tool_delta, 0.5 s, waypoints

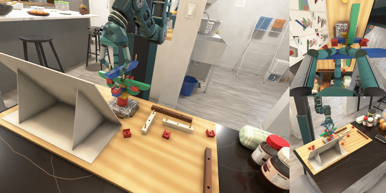R -85 218 515, 6 100 -2, 79 -3 62, 16, tips 0 -14 149, 12 7 149, -19 11 152. Base. Camera 444, 6 54 84, 99 -12 0

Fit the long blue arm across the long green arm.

R500500508498500499485t500506497i489494493m520488489 B500500500
